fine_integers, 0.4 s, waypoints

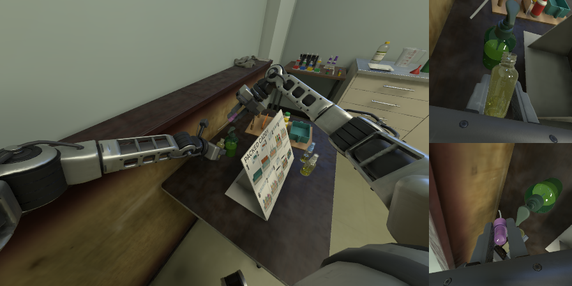R 581 -265 216, 23 60 -77, -28 -71 -64, 19. L 519 -187 110, 34 -69 -64, -86 -50 8, 32. Base. Head -19 41. Camera 120 -27 527, 71 -25 -66, -33 -95 0
58085,-26519,21641,-24107,4545,-1632,1927,51870,-18662,11040,21665,-11911,9501,3160,0,0,0,-3323,7205

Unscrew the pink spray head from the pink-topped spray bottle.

58228,-26567,19814,-24074,4419,-1661,20,53233,-20317,10077,21665,-11911,9501,47,0,-1,0,-3320,7204
